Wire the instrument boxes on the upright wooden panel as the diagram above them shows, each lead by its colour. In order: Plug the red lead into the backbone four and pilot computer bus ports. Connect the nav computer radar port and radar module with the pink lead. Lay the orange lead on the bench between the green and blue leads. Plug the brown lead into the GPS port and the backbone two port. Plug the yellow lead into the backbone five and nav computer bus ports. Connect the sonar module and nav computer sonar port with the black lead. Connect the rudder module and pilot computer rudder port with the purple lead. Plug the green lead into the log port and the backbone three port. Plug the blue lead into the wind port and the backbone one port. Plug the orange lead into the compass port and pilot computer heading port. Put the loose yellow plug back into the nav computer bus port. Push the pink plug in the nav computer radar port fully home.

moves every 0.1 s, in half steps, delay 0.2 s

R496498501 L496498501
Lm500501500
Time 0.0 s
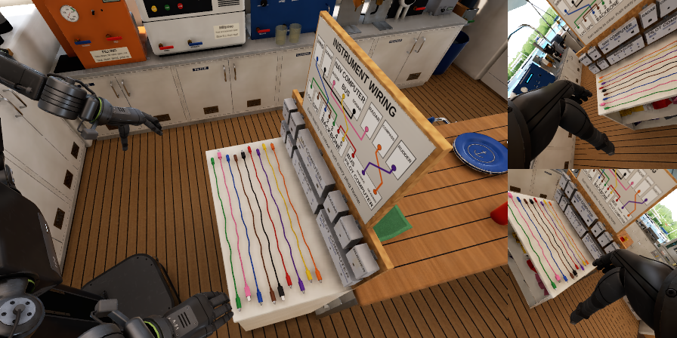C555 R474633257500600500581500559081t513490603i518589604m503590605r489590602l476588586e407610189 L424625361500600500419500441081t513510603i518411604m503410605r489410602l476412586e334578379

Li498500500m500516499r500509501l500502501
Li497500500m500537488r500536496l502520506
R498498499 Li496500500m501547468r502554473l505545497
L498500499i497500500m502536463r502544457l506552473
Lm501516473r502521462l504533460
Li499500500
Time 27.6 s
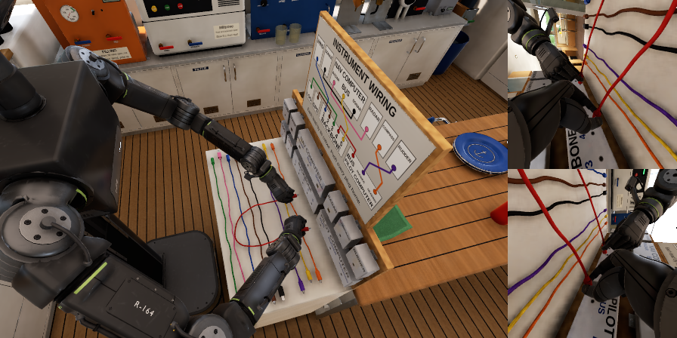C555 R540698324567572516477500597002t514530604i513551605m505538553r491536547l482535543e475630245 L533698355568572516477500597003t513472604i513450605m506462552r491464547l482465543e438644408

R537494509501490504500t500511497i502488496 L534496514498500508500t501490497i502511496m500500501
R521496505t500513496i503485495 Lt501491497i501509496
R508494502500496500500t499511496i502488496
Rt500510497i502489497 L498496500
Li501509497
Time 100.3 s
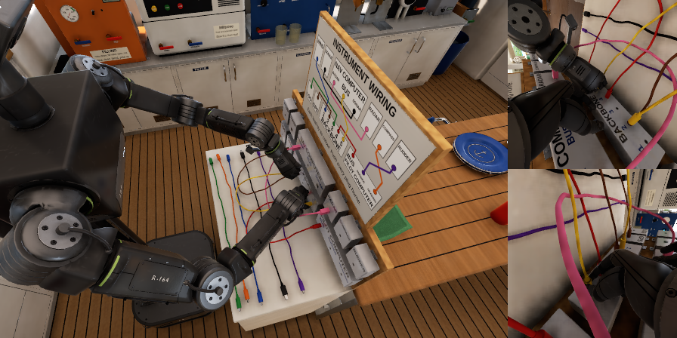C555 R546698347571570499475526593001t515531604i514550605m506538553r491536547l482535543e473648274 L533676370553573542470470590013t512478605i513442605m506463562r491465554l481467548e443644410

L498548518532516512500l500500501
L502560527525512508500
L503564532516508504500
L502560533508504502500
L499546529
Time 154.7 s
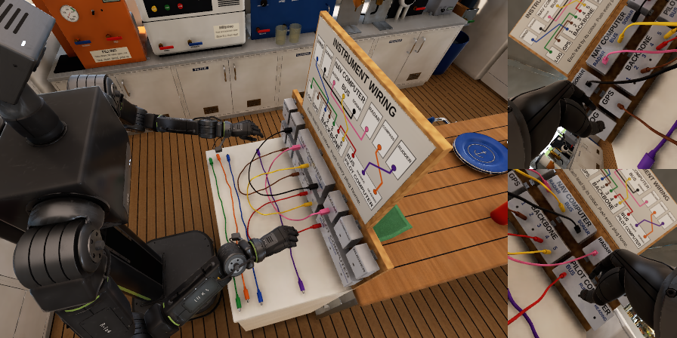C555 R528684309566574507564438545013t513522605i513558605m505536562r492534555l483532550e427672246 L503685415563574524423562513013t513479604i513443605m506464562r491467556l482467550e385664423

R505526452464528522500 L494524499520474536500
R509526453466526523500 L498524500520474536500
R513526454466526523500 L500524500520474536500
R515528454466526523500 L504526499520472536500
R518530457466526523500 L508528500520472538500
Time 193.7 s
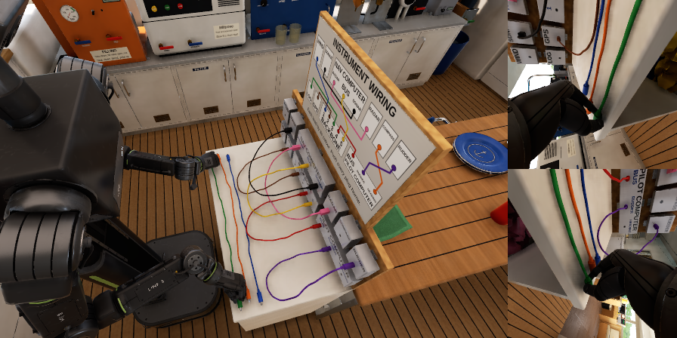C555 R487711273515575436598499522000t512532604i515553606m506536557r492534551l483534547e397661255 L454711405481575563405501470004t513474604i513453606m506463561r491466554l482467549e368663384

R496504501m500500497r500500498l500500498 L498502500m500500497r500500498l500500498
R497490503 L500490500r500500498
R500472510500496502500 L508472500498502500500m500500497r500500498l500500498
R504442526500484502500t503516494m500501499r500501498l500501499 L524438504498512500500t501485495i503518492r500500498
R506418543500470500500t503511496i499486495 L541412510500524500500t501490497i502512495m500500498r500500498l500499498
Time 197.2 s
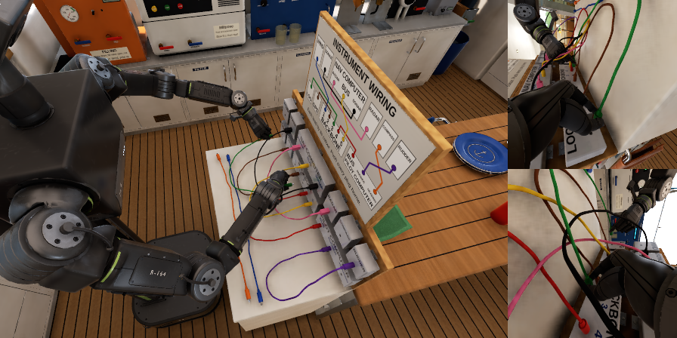C555 R530698367564576515478500597001t512531604i513552605m506537553r492536547l482535543e467653278 L515698429564576515477500597005t514475604i514454606m506462552r492464547l482465543e416637438

hold
R499498496t501509497l500500501 L497496495
hold
hold
hold
hold
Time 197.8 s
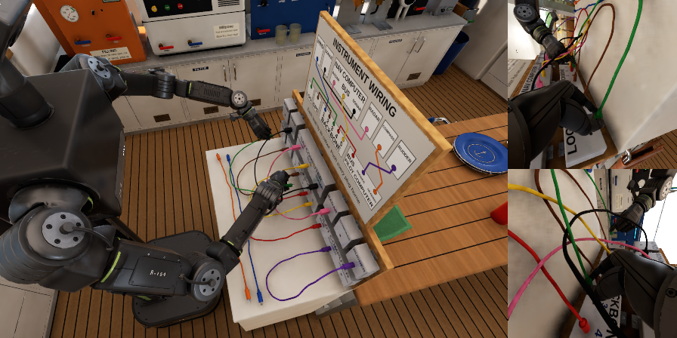C555 R530698367564576515478500597002t512531604i513553606m506538553r492536547l481535543e467653278 L515698429563576515477500597005t514475605i514454606m506462553r492464547l482465543e415636438

R517498498500500498500 L518496500
R535496500 L536496504500502500500
R545496500500500498500 L546494505
R539496501500500498500 L540494505500502500500t500489497i501511496
R522496501 L524494502
Lt500490498i501510497
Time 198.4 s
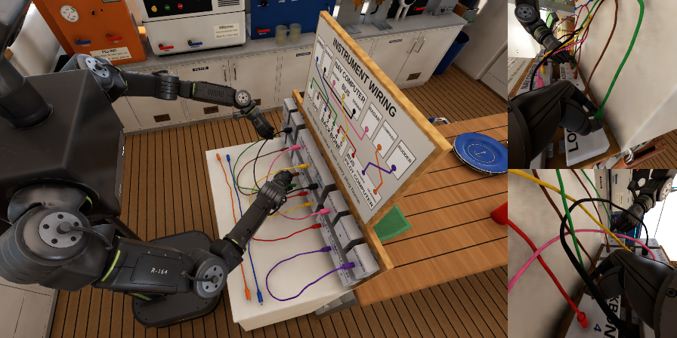C555 R536698367565575515478500597002t512531604i513553606m506538553r492536547l481535543e470649280 L521698430564576514478500598005t514475605i514454606m506462553r492464547l482465543e422637435

R499496498
hold
hold
hold
R502500500 L500500498500504502500
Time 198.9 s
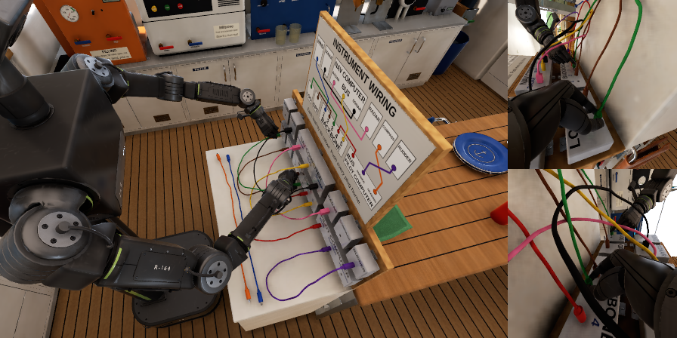C555 R537697367565574515478500597002t512531604i513553606m506538553r492536547l481535543e471649281 L523697430564576514478500598005t513475605i513454606m506462553r492464547l482465543e424637434

R503502503 L501500496499506504500
R503502503500498500500 L503500497
R503500503 L505500497
R506498501 L507498497
R508496500 L509498498
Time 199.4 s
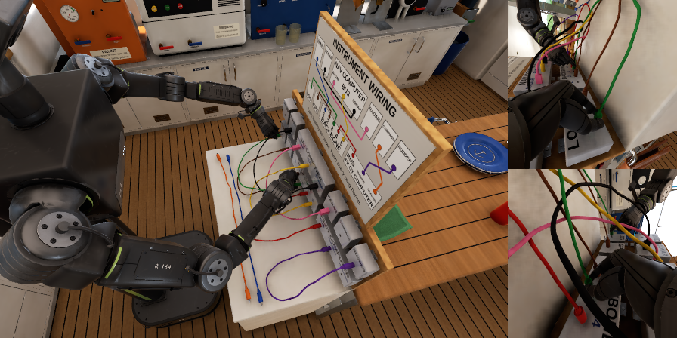C555 R538698368565575515477500597002t512531604i513553606m506538553r492536547l481535543e472648282 L523698430563577512481501598005t513475605i513454606m506462553r492464547l482465543e426637433

Rt501510497i502489496 L506498499
Rt501511496i502487496
Rt501513495i503486495 Lt499489496i502512495
R502500499t501515495i503484495l501500499 Lt499487496i502514495
Rt501517494i503482494 Lt500485495i503515494m500500499
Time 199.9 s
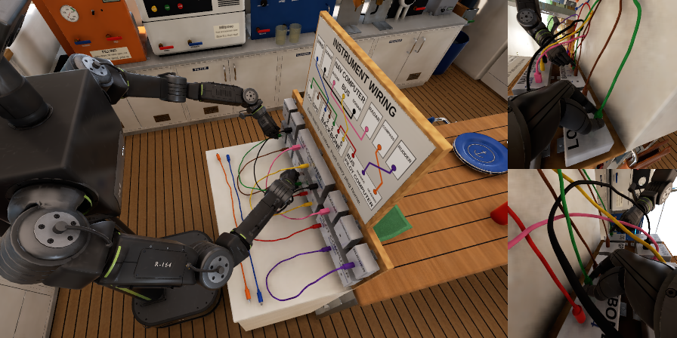C555 R539698368565575515477500597002t513531604i513552606m506538553r492536547l481535543e472647283 L524698430562577512481501598005t514475605i513454606m506462553r492464547l482465543e428637432

Rt501518493i502481493 Lt500483494i503516493
Lt500482493i503518492
Ri501481492 Lt500481493i502519491
Rt501521491i502478491 Lt500479492i502522490
R502496499t502523489i503477489 L502496499t501477491i504524488
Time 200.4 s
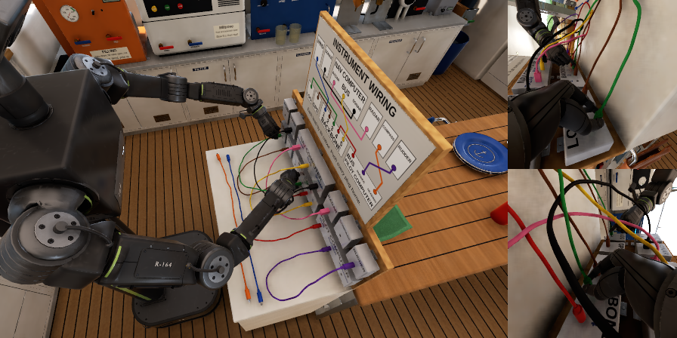C555 R539698368565575515477500597001t513531604i515552606m506538553r492536547l482535543e472647283 L525698430563577512481501598004t514474604i515454606m506462553r492464547l482465543e428637432

R504496499t502524489i504476489 L504494501t501476491
R506496499 L506496501i505525488
R510498500i503476489 L510498502
R515500499 L514498503
R518500500 L516498504
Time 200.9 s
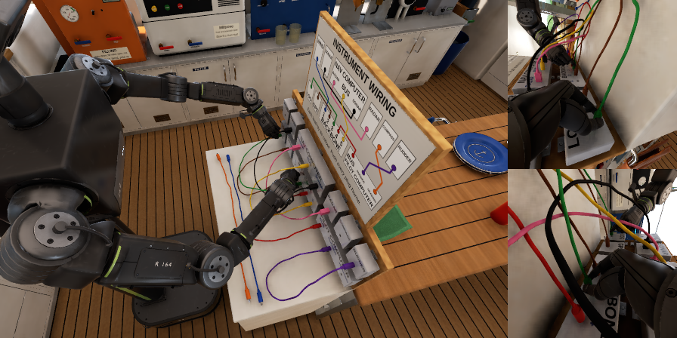C555 R540698368565575515477500597001t514532604i515552606m506538553r492536547l482535543e473647284 L525698430562577512481501598003t514474604i513454606m506462552r492464547l482465543e429637432

R520500501 L519500505
R524500502 L521500505
R524500502 L523500506
R524502502 L522500503
L516502504502500500500
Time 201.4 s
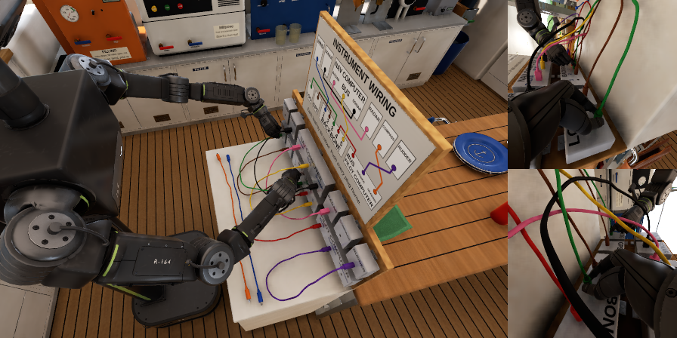C555 R541697369565575515477500597001t515532604i515552606m506538553r492536547l482535543e474645286 L526697431563577512481501598003t515473604i514453606m506462552r492464547l482465543e433636429

hold
R511502498 L508500500t497478490
R502502499 L500500498
R500502498
hold
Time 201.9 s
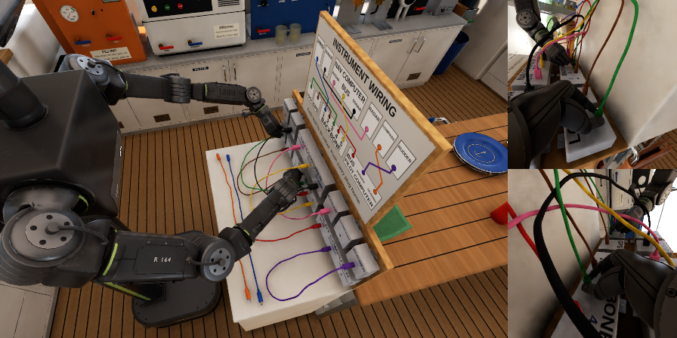C555 R542697369565575515477500597001t516532604i515552606m506538553r492536547l482535543e474645286 L527698431562577512481500598003t516473604i514453606m506462552r492464547l482465543e433636429

Le501494502
R505500497
hold
hold
Rt501518493i502481493 Lt498483494i504520491
